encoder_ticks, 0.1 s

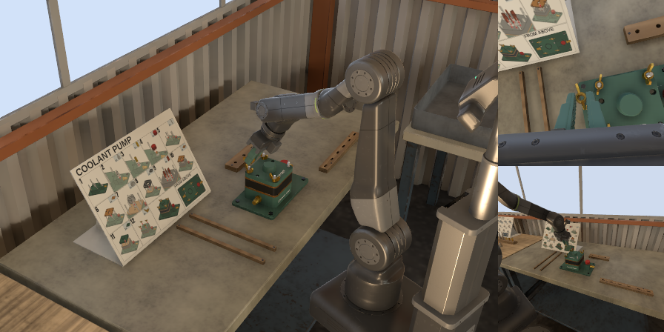R joints -6 18 98 15 38 -15, 540 19 177, 43 20 -88, 21 -97 -12, 15. Torso joints 444. Base. Camera -618 1030 1169, 63 -55 -55, -65 -76 1
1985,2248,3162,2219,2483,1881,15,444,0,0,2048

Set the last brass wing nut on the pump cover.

2080,2236,3179,2292,2459,1720,0,444,0,0,2048
